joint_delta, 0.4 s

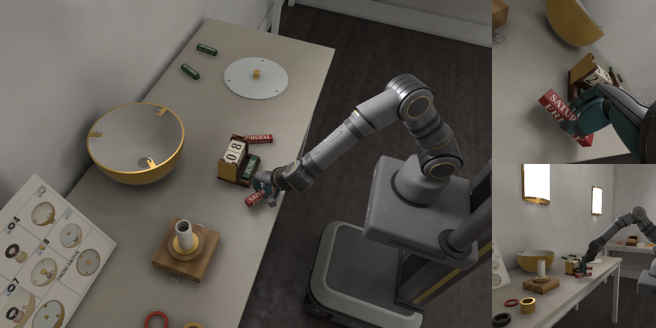R joints -14 33 24 102 -66 50 109, 501 188 821, 0 0 -100, 86 -50 0, 17, tips 13 23 104, 17 53 105, 3 53 105. Torso joints 468. Base. Camera 379 801 1759, 17 -59 -79, -94 -34 5

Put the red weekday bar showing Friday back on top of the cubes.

R627426550427617457157485t501513496i500493497m500495498 B500500500
